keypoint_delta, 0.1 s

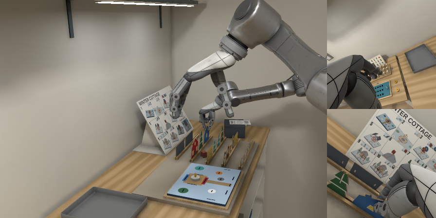R 203 561 1609, -3 100 1, -91 -3 40, 0, tips 17 41 134, 18 57 136, 7 47 80, -11 43 71. L 85 216 741, 0 100 0, 99 0 -13, 104, tips 9 10 133, 25 -112 135, 6 -113 135, -11 -113 131. Base. Camera 1465, -1 27 96, 100 3 0

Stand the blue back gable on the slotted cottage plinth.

R500494500t500506498i501494498m500500497r500500498 L500500500500500500500500500 B500500500
